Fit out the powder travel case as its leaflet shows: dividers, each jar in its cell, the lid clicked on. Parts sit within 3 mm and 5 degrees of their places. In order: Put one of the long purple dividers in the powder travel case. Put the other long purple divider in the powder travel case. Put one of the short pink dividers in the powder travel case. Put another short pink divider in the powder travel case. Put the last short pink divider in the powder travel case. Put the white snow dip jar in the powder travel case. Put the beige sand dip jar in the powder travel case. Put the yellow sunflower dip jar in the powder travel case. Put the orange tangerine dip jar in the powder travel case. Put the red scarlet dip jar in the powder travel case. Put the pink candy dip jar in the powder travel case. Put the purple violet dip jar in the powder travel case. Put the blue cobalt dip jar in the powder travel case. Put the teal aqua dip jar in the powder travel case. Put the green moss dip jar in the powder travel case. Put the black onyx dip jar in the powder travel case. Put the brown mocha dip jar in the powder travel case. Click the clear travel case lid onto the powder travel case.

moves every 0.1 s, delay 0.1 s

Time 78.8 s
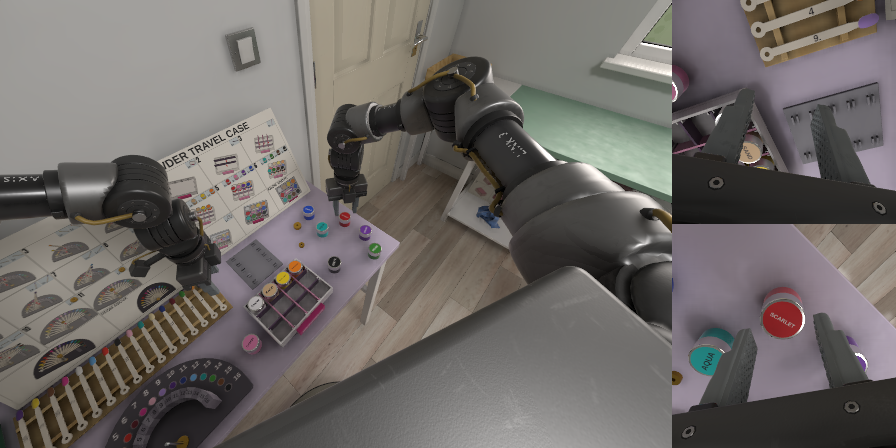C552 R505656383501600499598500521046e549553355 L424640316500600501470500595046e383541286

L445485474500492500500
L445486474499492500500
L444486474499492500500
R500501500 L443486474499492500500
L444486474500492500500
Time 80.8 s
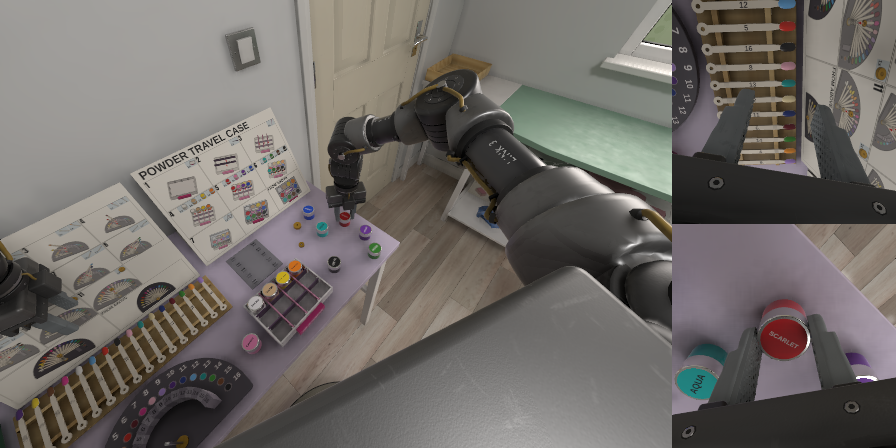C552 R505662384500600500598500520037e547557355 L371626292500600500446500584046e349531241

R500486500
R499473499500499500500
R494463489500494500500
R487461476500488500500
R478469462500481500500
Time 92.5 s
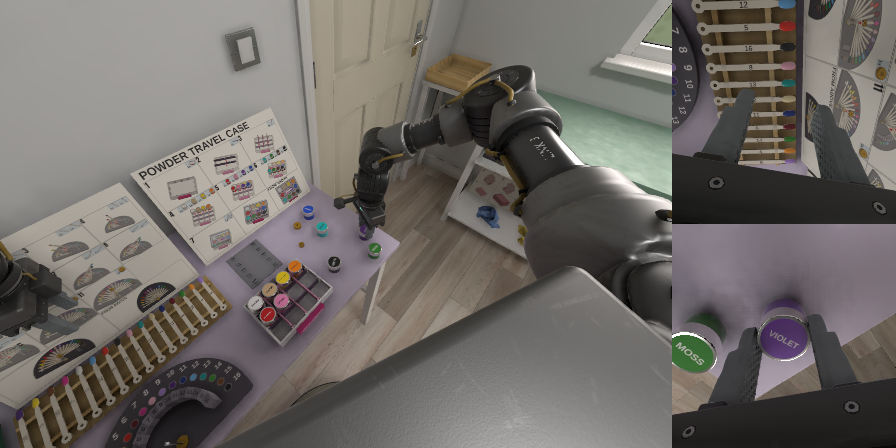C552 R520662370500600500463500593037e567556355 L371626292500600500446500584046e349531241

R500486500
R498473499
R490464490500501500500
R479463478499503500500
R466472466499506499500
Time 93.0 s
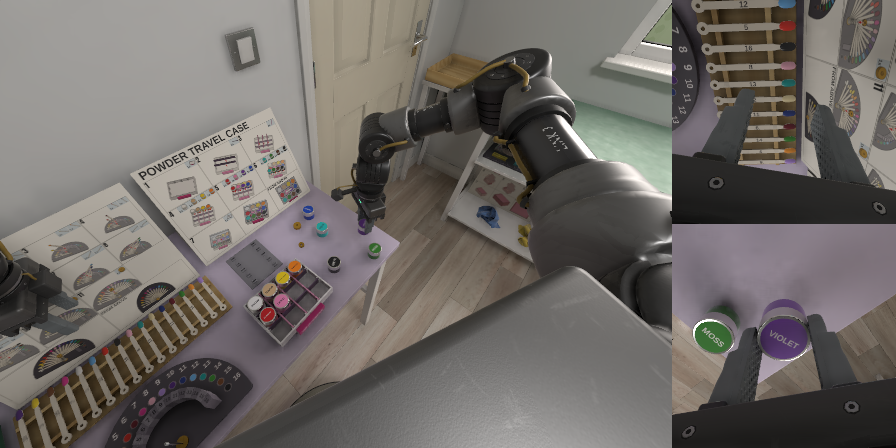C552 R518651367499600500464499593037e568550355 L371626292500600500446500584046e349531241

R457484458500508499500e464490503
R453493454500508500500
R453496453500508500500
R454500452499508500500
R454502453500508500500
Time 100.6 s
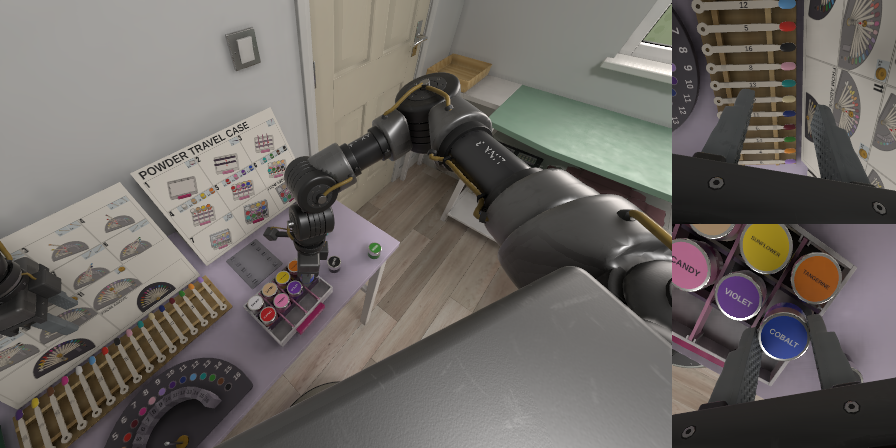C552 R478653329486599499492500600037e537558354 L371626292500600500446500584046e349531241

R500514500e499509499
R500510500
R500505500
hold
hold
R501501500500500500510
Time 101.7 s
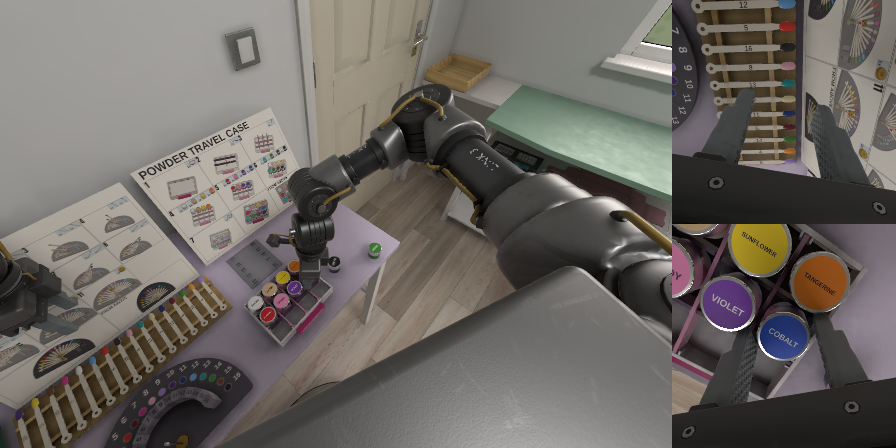C552 R478659329486599499492500600046e537562353 L371626292500600500446500584046e349531241

R502477512500499498500
R507485533500497494500
R511495550501495491500
R514501561501495491500
R513503563501495493500
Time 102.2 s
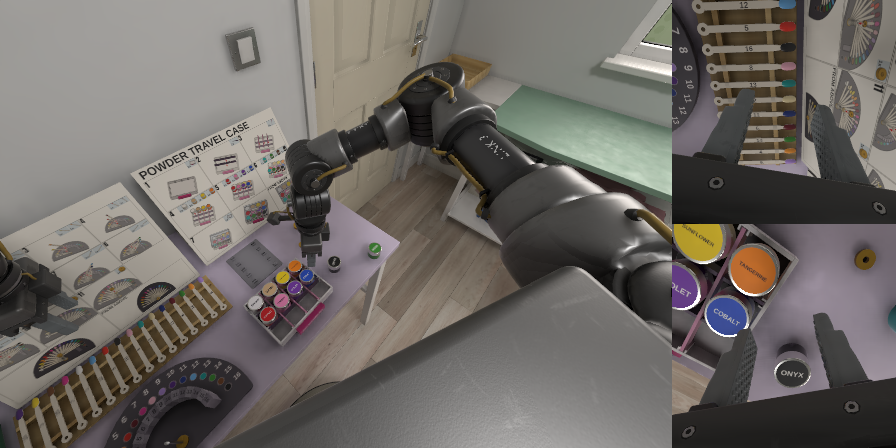C552 R481652345495600500487500599046e538554354 L371626292500600500446500584046e349531241

R513504564501494496500
R511506554501495499500
R508509541501497500500
R504509524501498500500
R501505510
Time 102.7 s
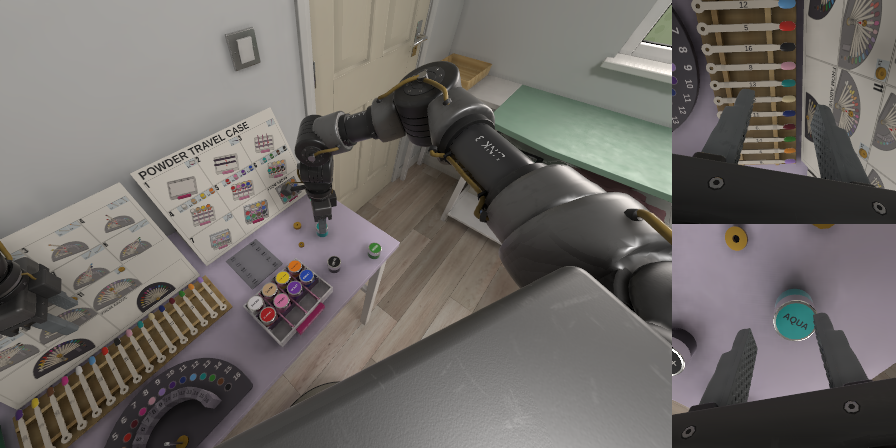C552 R487655372500600500479500598046e537554354 L371626292500600500446500584046e349531241

hold
R500500499
hold
hold
R500509500
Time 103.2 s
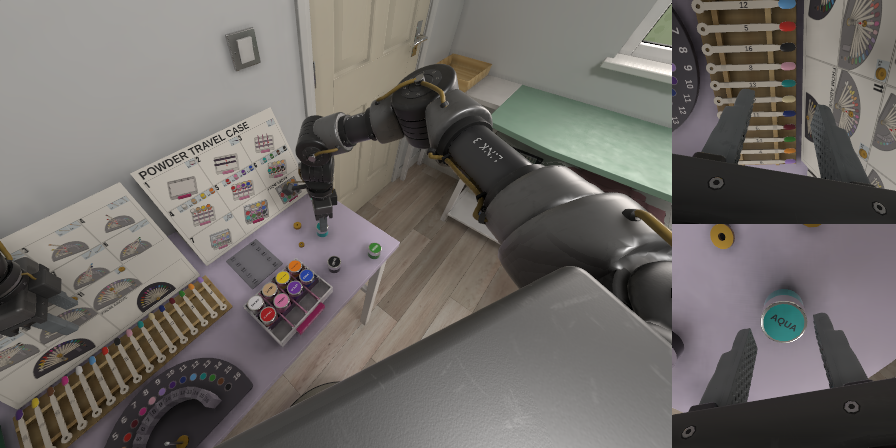C552 R487656373500600500479500598046e536555354 L371626292500600500446500584046e349531241

R499517499
R499517499
R500510500500500500482
hold
hold
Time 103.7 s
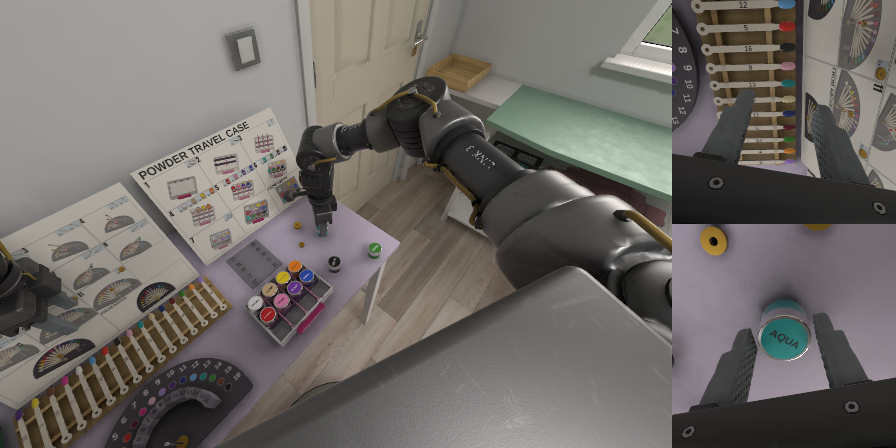C552 R487662373500600500479500598046e535559353 L371626292500600500446500584046e349531241

R500500500
R500498500
R500486500
R500473498
R497464487e506471502
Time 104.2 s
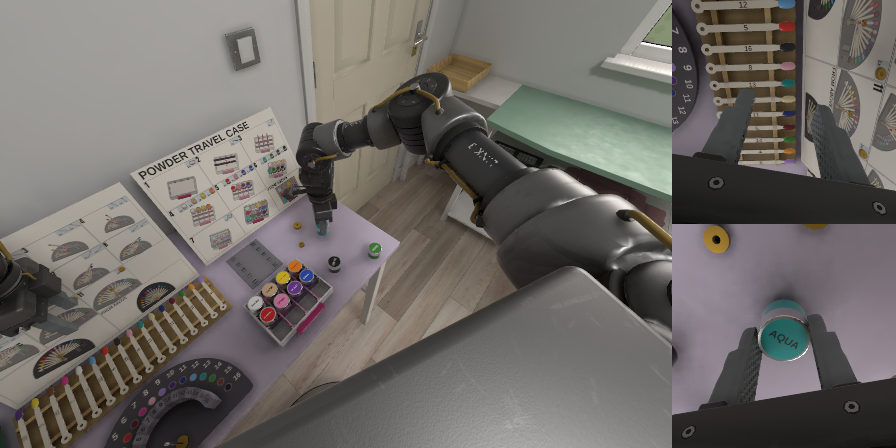C552 R487658373500600500479500598037e535558353 L371626292500600500446500584046e349531241

R493463473499501500500
R488470458499502500500
R485482445499503500500
R483490439500503499500
R482493439500503500500
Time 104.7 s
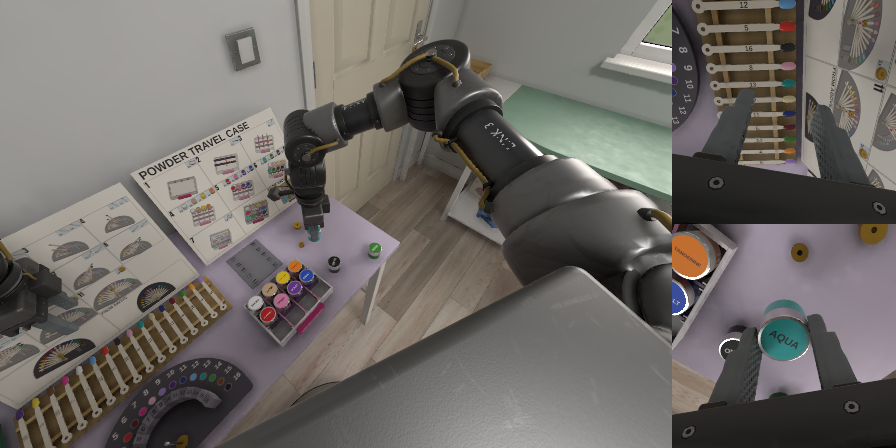C552 R481644354499600500482500598037e537547354 L371626292500600500446500584046e349531241

R482496438499503500500
R483499438499503500500
R483503438500503500500
R483506439500503500500
R482509439499503500500e453506479 Le500500500
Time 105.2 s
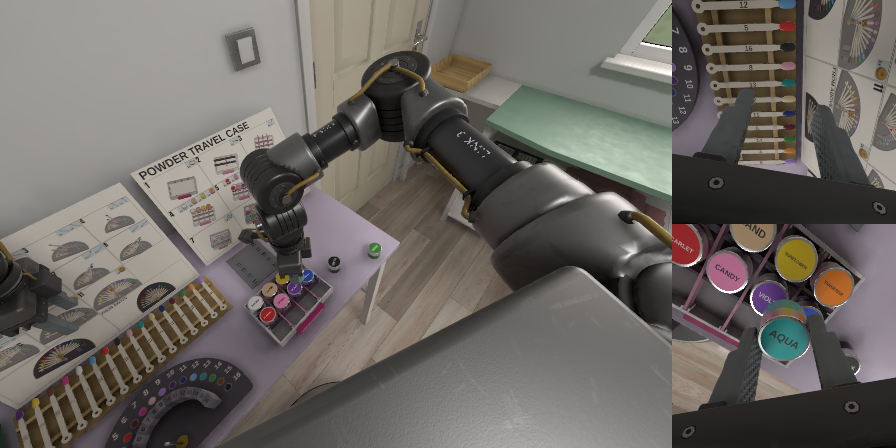C552 R472644321499600501488499599037e522549350 L371626292500600500446500584046e349531241

R483511441499503500500e452500475
R488511454e461503478
R492510468500502500500
R496507483
hold
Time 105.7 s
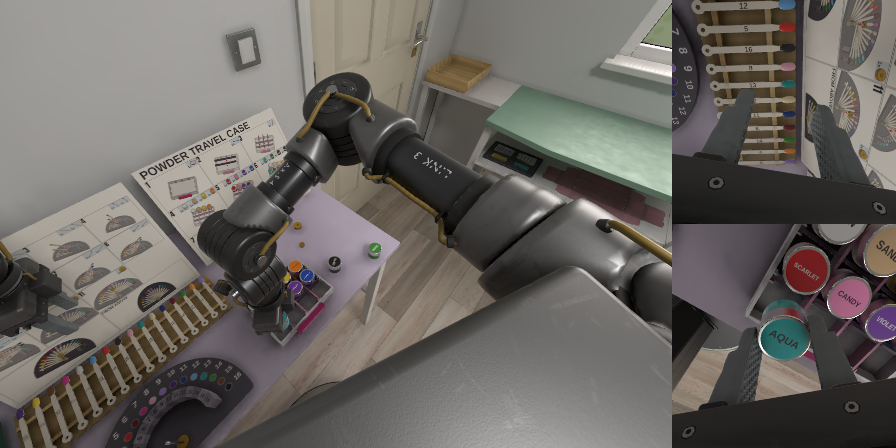C552 R465649297500600500492500600037e501552339 L371626292500600500446500584046e349531241

R500500500
hold
R500501500
R500508500
R499516500
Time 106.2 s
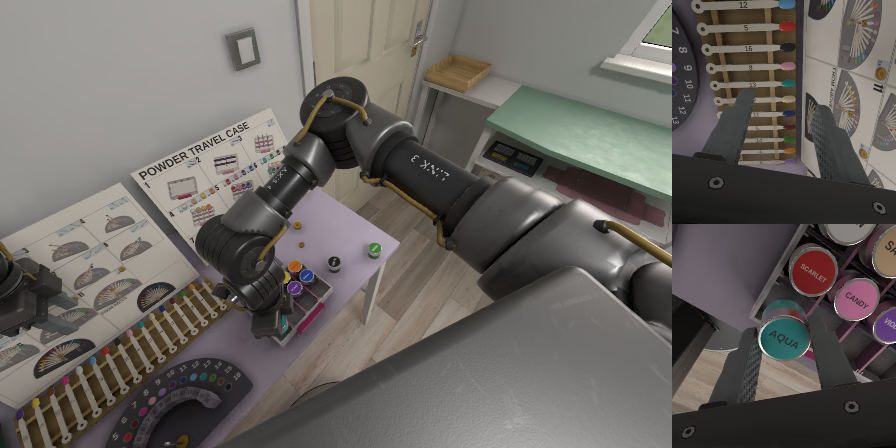C552 R465650297500600500492500600037e500553338 L371626292500600500446500584046e349531241

R500519500
R500517500
R500513500500499500500
R500510500
R501505500500500500500
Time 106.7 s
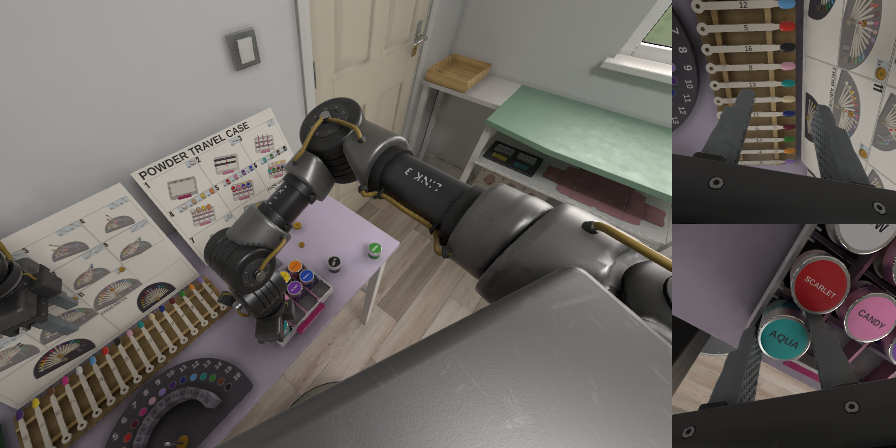C552 R465659297500600500491500600037e499560337 L371626292500600500446500584046e349531241

hold
R500500500
hold
R500500500500500500510
R500500500500500500509
hold
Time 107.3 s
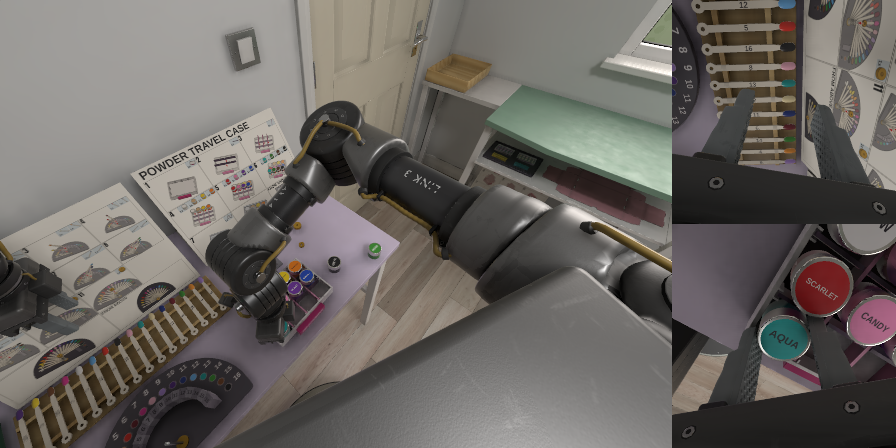C552 R465659297500600500492500600037e499561337 L371626292500600500446500584046e349531241

hold
R500498500
R500487500
R503477503
R514477517
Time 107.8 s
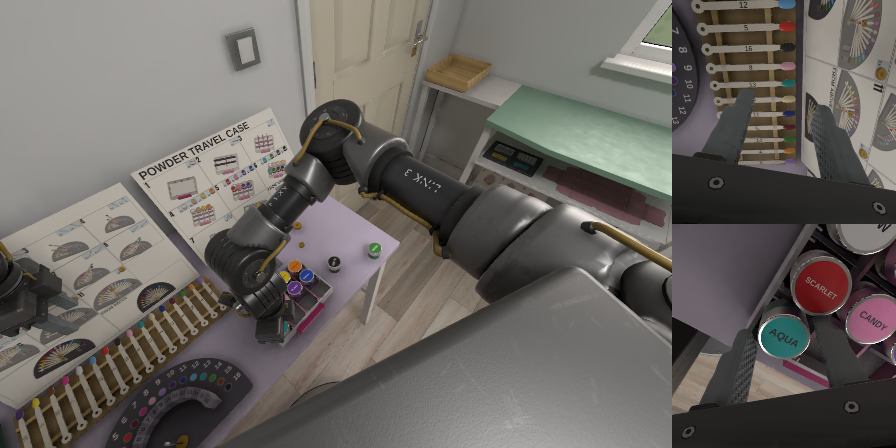C552 R465657296500600500491500600046e499560337 L371626292500600500446500584046e349531241

R527484533500501500500
R537489545
R542493549e556486527
R543495548500501500500e558488523
R544496546e560489519
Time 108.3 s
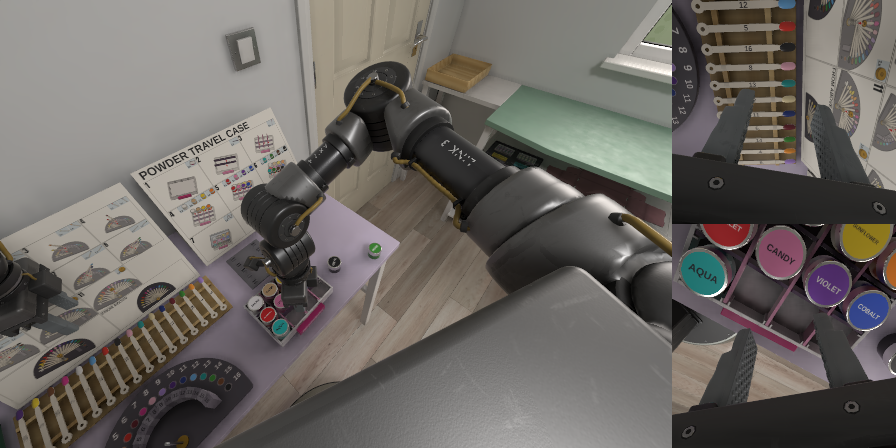C552 R479649313500600500492500600046e519551349 L371626292500600500446500584046e349531241

R546498544500502499500
R547501543
R549505541500501500500
R550507540500501500500
R551510538
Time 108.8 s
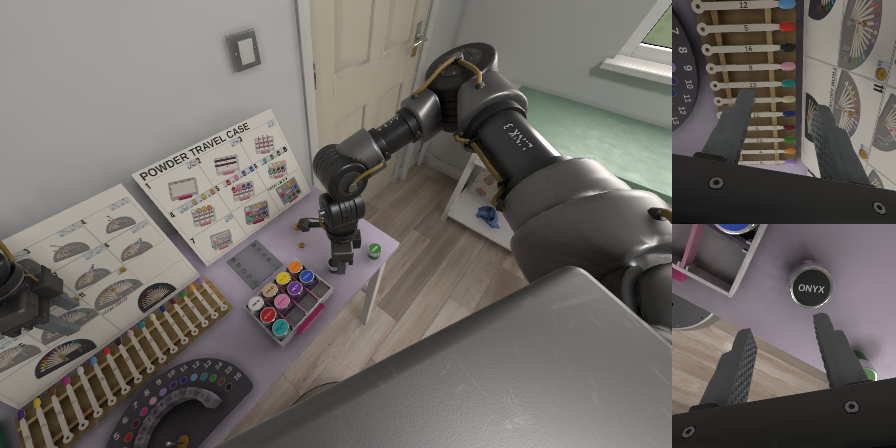C552 R503650337500600500495500600046e552548356 L371627292500600500446500584046e349532241

R549512534500501500500
R538514526e537503495
R525514517e520506496
R512509509e509504498
Re504502500
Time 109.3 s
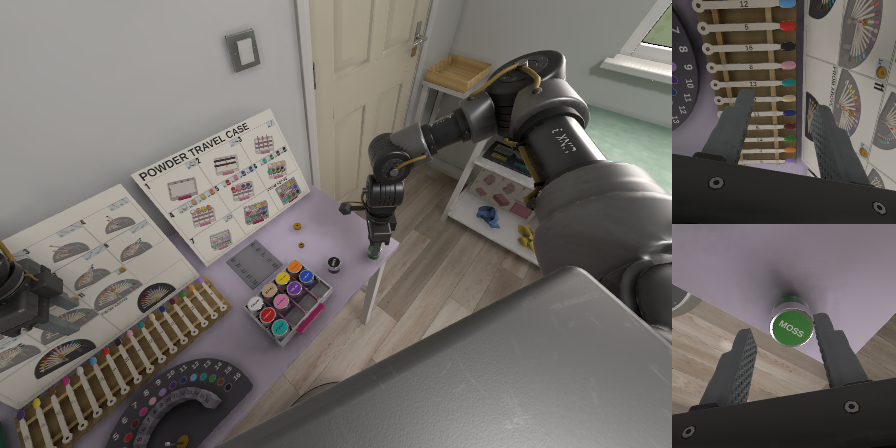C552 R525656353499600499496501600046e574550354 L371626292500600500446500584046e349531241

hold
hold
R501509500
R501517500501501500500
R500516500
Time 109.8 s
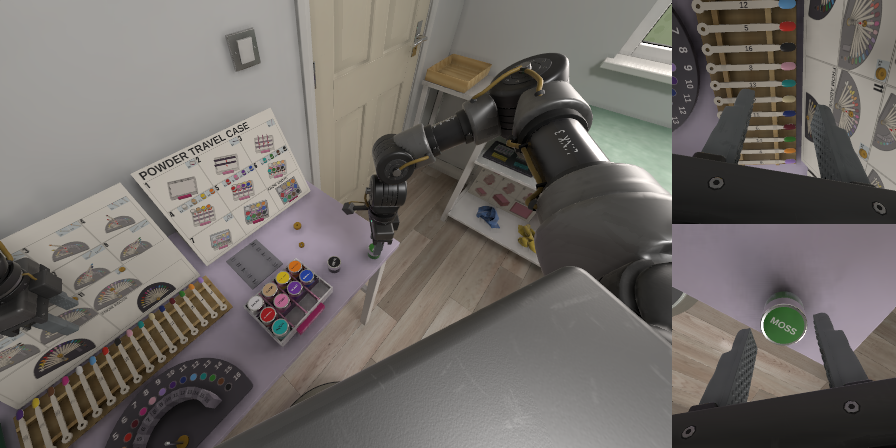C552 R526658353500600500496500600046e575552354 L371626292500600500446500584046e349531241

R500509499500500500482e500512499
R500504499500500500500
hold
hold
hold
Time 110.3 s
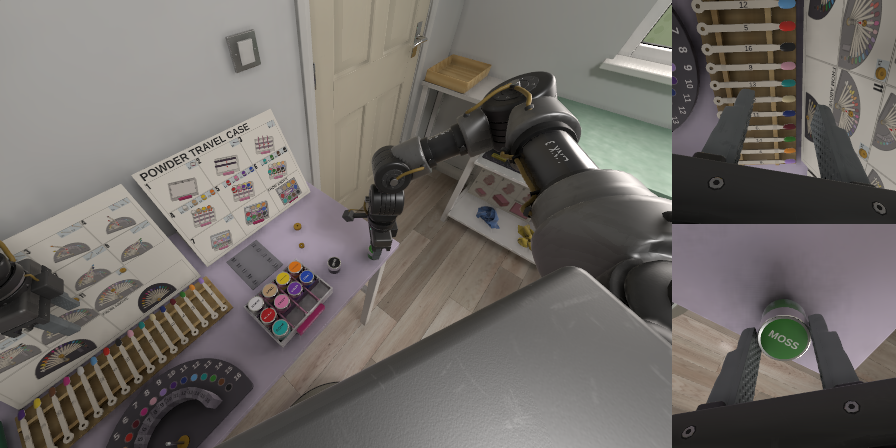C552 R526663353500600500497500600038e575557354 L371627292500600500446500584046e349532241

hold
R500498500
R500486500
R498473499
R487464492
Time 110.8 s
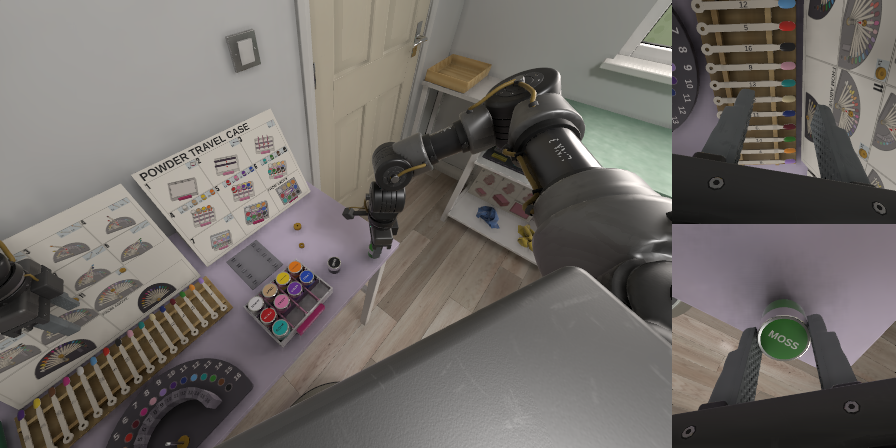C552 R526660353500600500497500600037e576556353 L371627292500600500446500584046e349532241

R474463482
R459471472500499499500e458482506
R449483464499498499500e444490506
R445492459e435497503
R446495457500499500500e434499499
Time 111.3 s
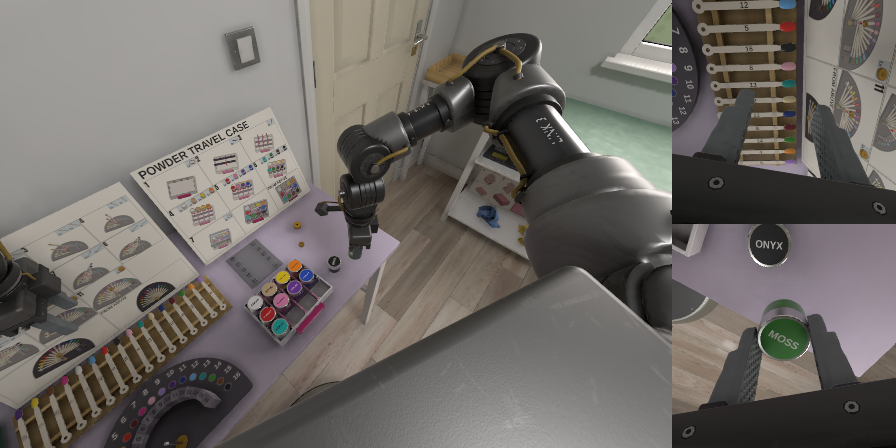C552 R508644340500600500495500600037e561545355 L371626292500600500446500584046e349531241

R449500454500498501500e432503493
R451503452
R453506451500499500500
R456509452500499500500
R465511459
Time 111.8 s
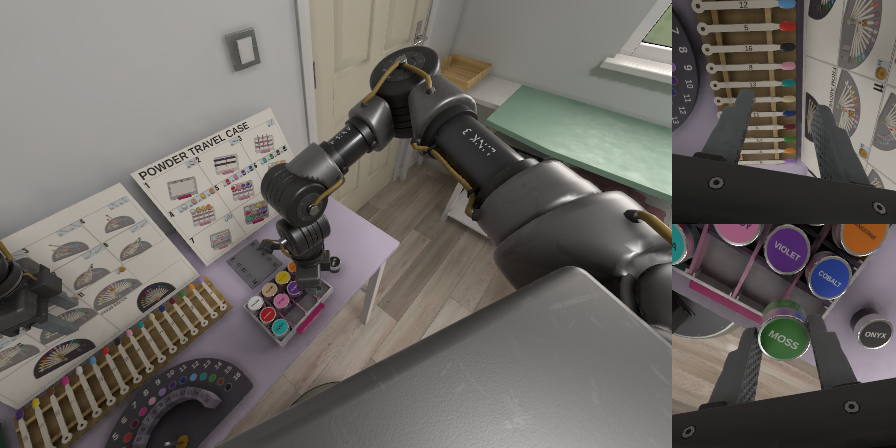C552 R481646315500600500493500600037e525548351 L371626292500600500446500584046e349531241

R476510471500499501500
R488506485
hold
R500500500
hold
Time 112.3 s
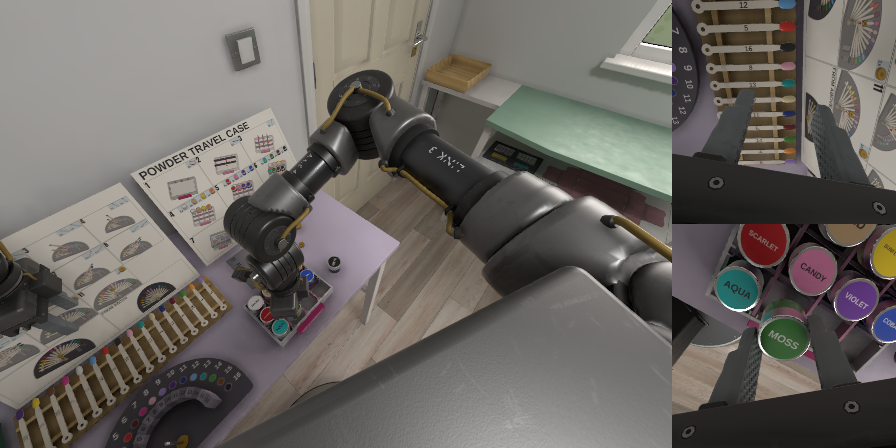C552 R472649305500600500492500600037e509553344 L371626292500600500446500584046e349531241

R500502500
R500509500
R501517500
R501519500
R500517500
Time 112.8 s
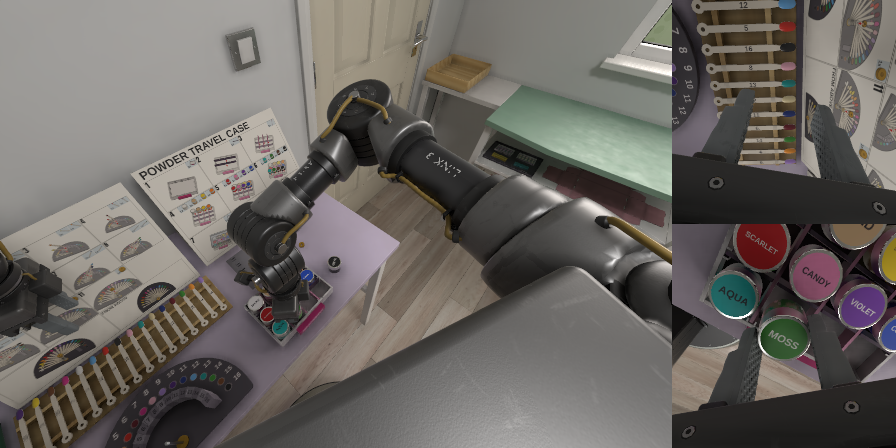C552 R472654305500600500492500600037e510556344 L371626292500600500446500584046e349531241

R500513500500500500500
R500510500
R500506500
hold
hold
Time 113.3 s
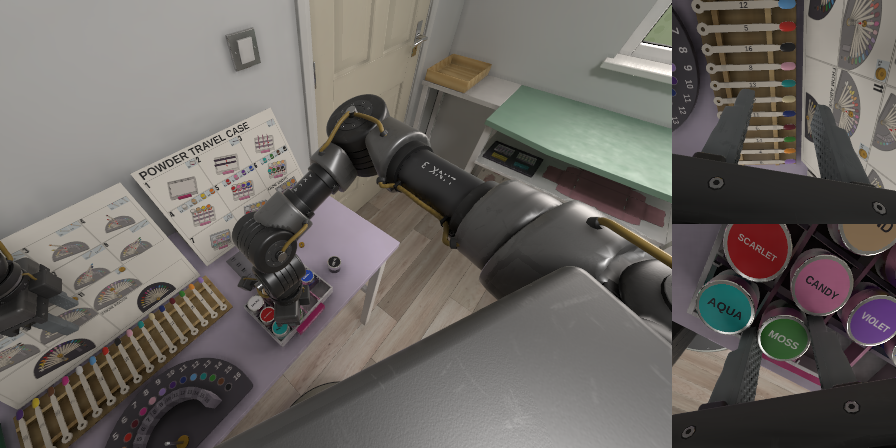C552 R472660305500600500492500600037e509562344 L371626292500600500446500584046e349531241

R501501500500500500510
R501501500500500500509
hold
hold
R500493500
R500480500
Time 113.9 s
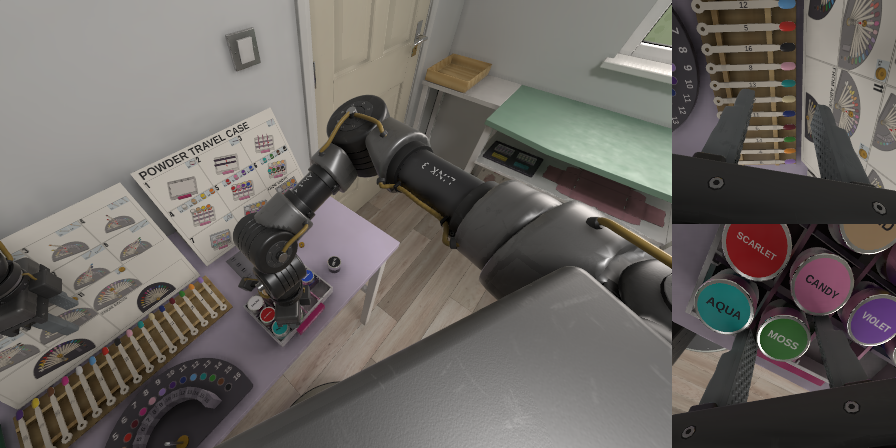C552 R472660305500600500492500600046e509562343 L371626292500600500446500584046e349531241

R506477510500497500500
R518485527500490500500e527479515
R528495542500485500500
R535500552500483500500
R536503554499482500500
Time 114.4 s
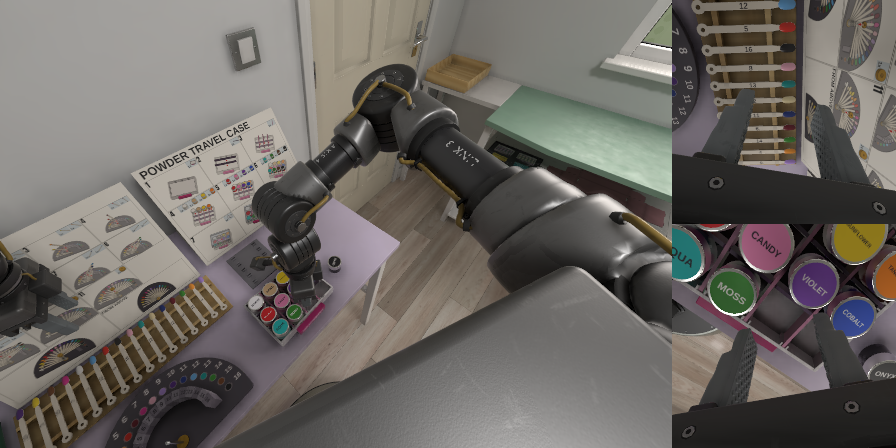C552 R481652318500600500477500597046e520553349 L371626292500600500446500584046e349531241

R535504553500482500500
R530506545500484500500
R522509533500488499500
R513508520500493500500
R506505509
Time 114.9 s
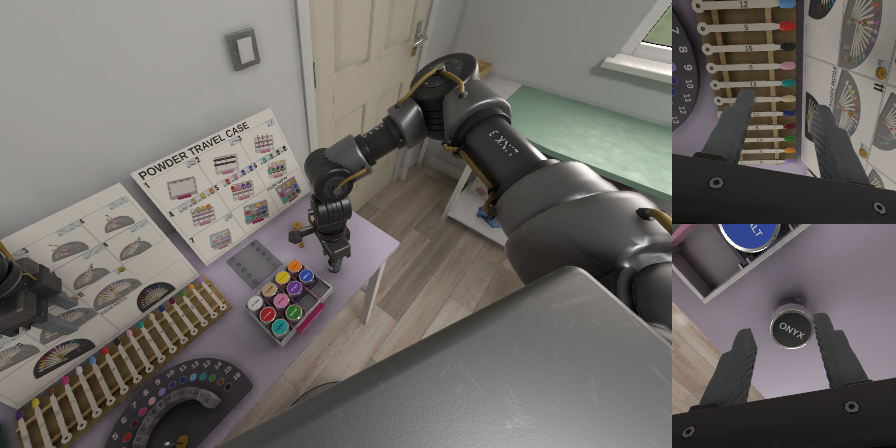C552 R495656341500600500452500587046e543552355 L371626292500600500446500584046e349531241

R501501502501499500500
hold
hold
hold
R500509499
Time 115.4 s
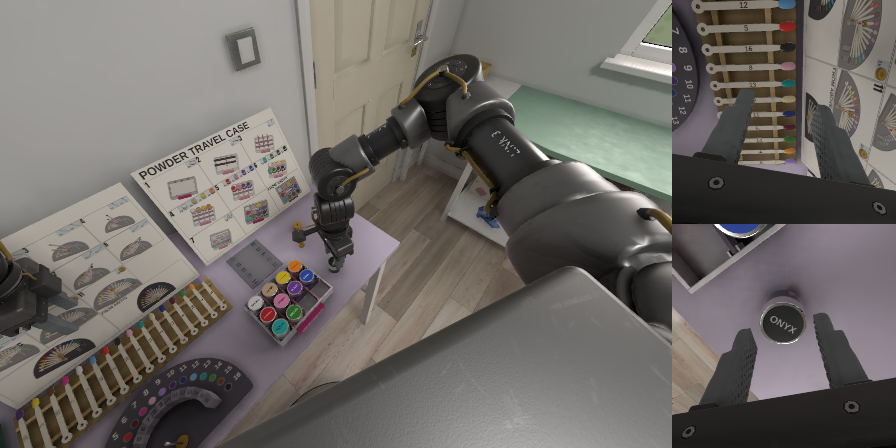C552 R497656342500600500450500587046e545552355 L371626292500600500446500584046e349531241

R500517499
R500516500
R500509500500500500482
R501504500
hold
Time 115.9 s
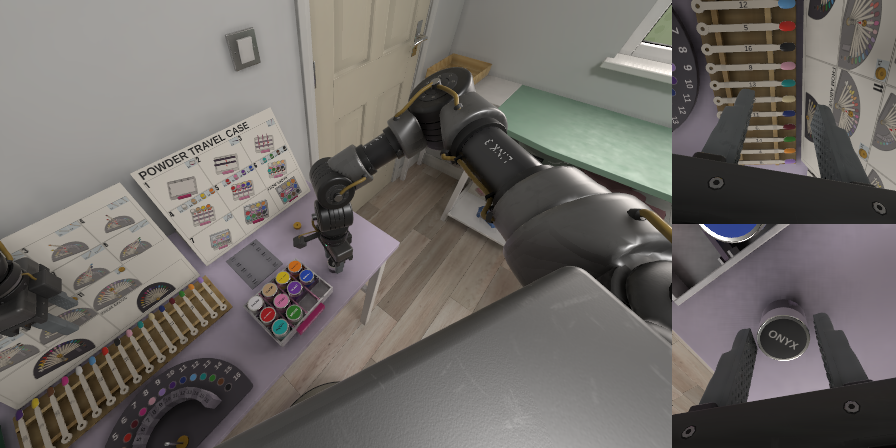C552 R496662342500600500450500587046e544557355 L371626292500600500446500584046e349531241

hold
hold
hold
R500498500
R500486500e501486501
R499473498500501500500
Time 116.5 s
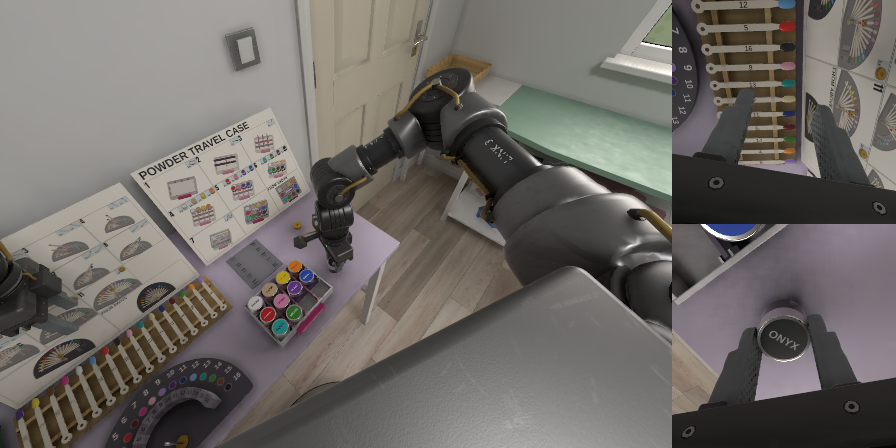C552 R497662342500600500450500587037e544557355 L371626292500600500446500584046e349531241

R495466490500507500500
R490468479499513500500
R484481467499521500500
R480494460500526499500
R482502464500523499500
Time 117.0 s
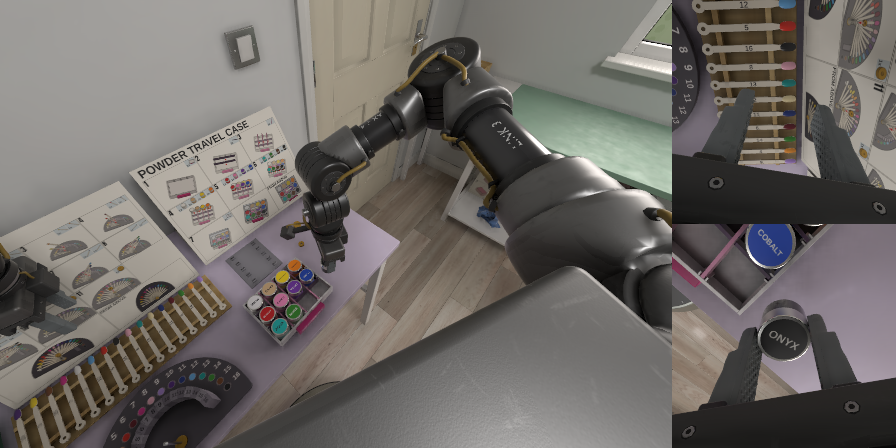C552 R491647331500600500472500596037e540546355 L371625292500600500446500584046e349531241

R487503475500517500500
R494503487
hold
hold
R500500500
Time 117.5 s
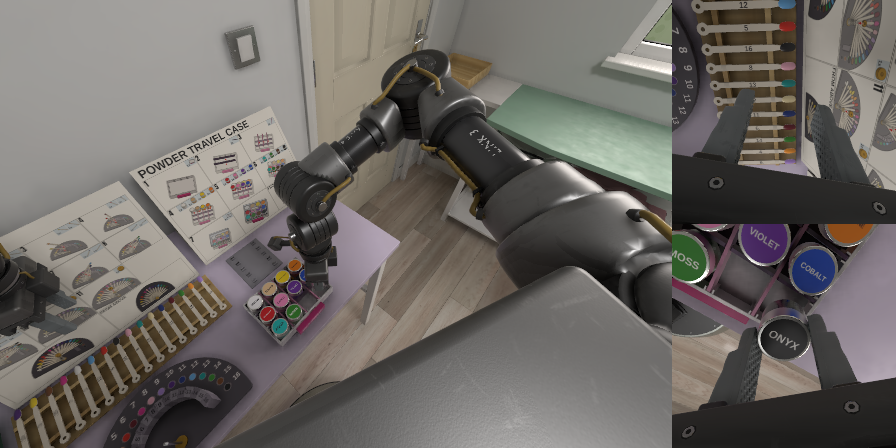C552 R487648322500600500491500600037e530550353 L371625292500600500446500584046e349531241

R499501499500501500500
R499509499
R500517500
R501519500
R500517500
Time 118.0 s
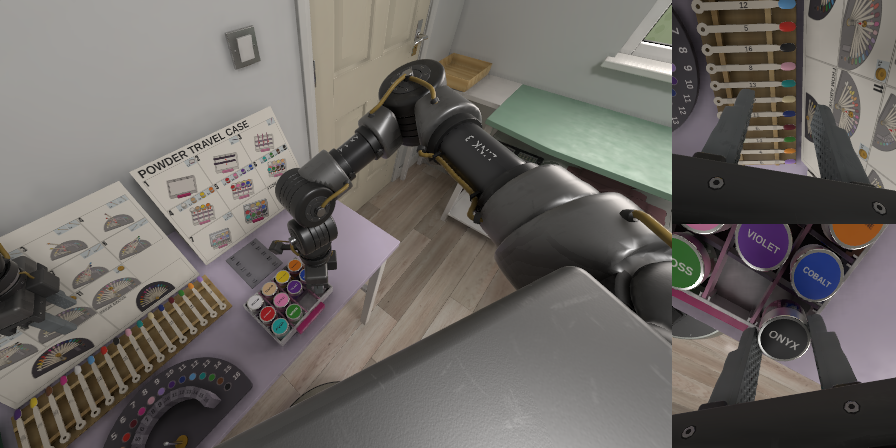C552 R487653322500600500492500600037e530553353 L371625292500600500446500584046e349531241

R500514499
R500510500
R500505500
hold
hold
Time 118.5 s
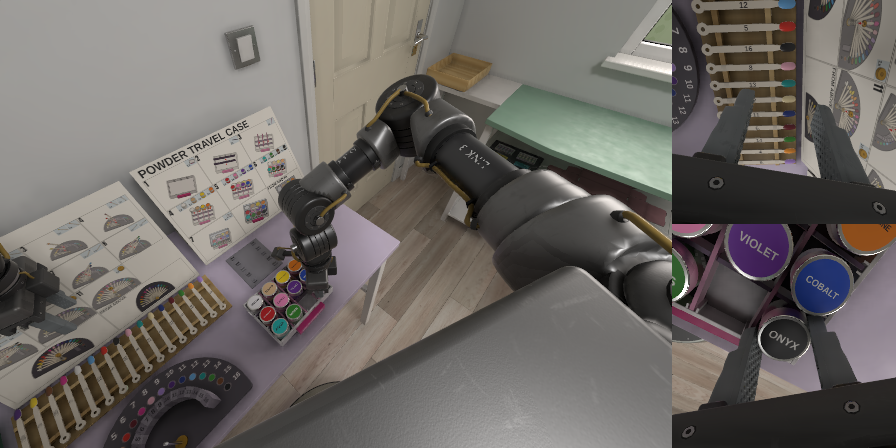C552 R487658322500600500492500600037e530558352 L371625292500600500446500584046e349531241

R500501500500500500510
R500501500500500500509
hold
hold
R501492500 L497501497500494501500
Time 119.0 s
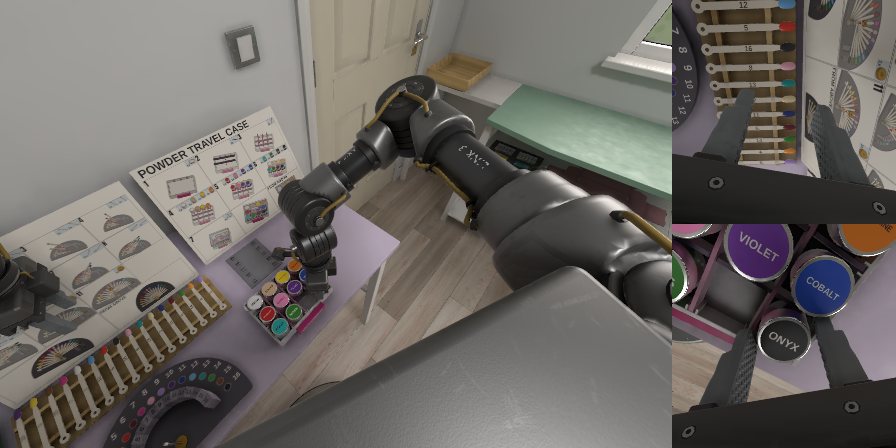C552 R487659322500600500492500600046e530558352 L371625292500600500446500584046e349531241

R500480500 L491504492499482502500
R507472507 L483508486498468502500
R521472520 L477510481497456502500
R534474532 L476510477495450503500
R540477537e554475506 L478507477494449502500e495506487
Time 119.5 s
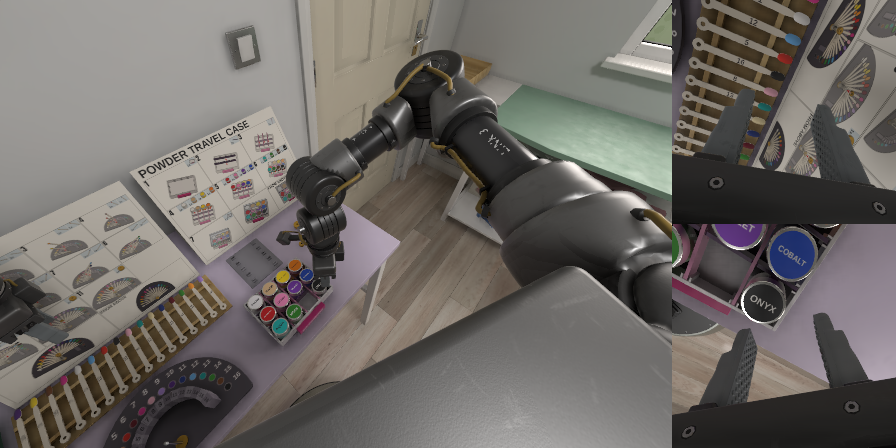C552 R493648328500600500492500600046e536550354 L364629285498600495411501546046e348534237

R543478539 L479503476494449501500e495504484
R544477539 L479500474494449500500
R544476538 L479498473494448499500
R545476537 L479497473495448498500
R545477536 L481496475495449497500
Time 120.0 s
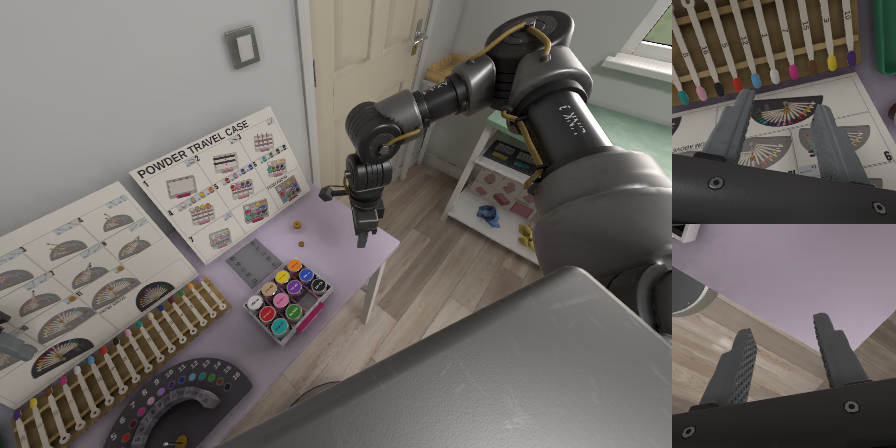C552 R515635348500600500492500600046e566538354 L352629272508599486411501455046e344537227

R547477536 L481496476495449496500
R541481530e536487487 L481499478497449497500e497507466
R532485524 L479504478498449497500
R520490515 L476511480499448498500
R508495506 L474517482500448499500
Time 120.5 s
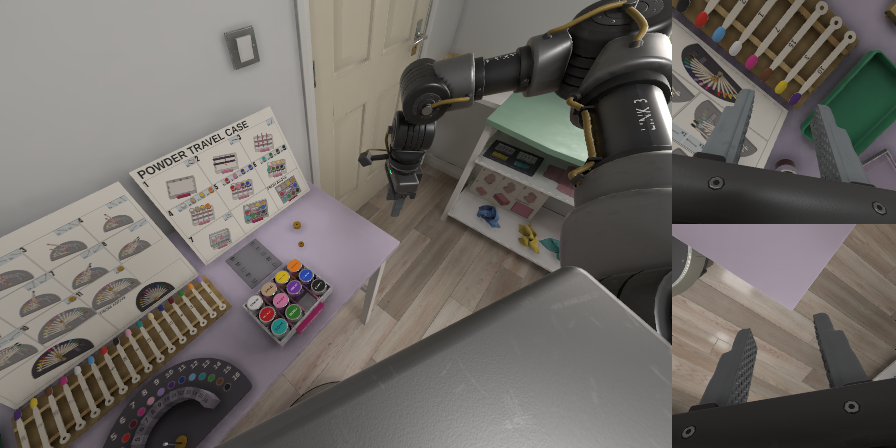C552 R536625364499600500492500600046e588532348 L341629260524597497485500401046e341542209

L473519485500449500500
L470521487500448500500
L469520491500448500500
L468520495500448500500
L466518500500448501500
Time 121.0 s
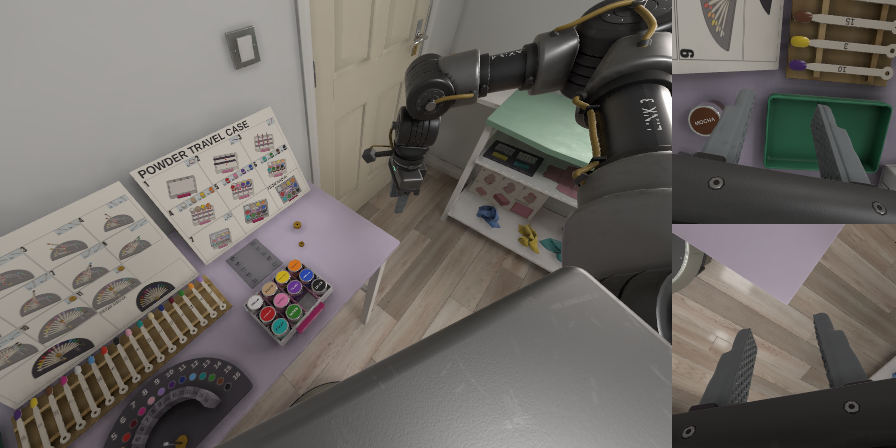C552 R537625365500600500492500600046e590532347 L326640253518597518572499430046e343550192

L467515505500449501500
L467514509500448501500e498501506
L467514513500448500500
L473517514500457500500
L482525510500470500500
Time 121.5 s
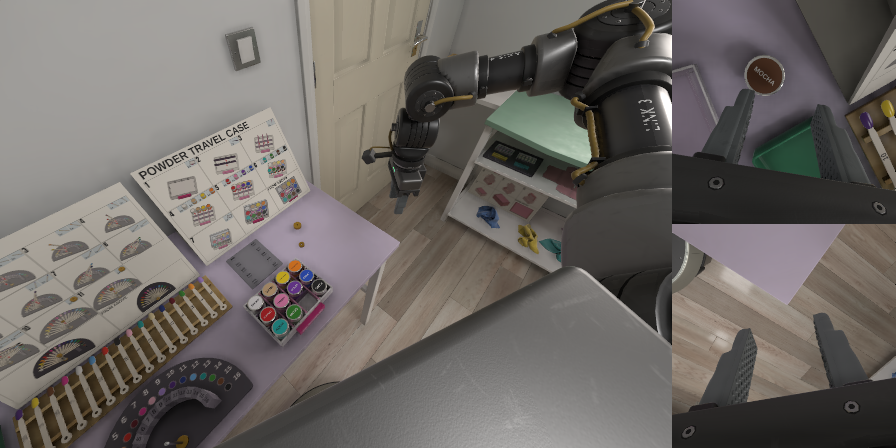C552 R537625365500600500492500600046e590532347 L308649257497597524599499516046e342553194

L491522506500484501500
L497512502
hold
hold
R501500500
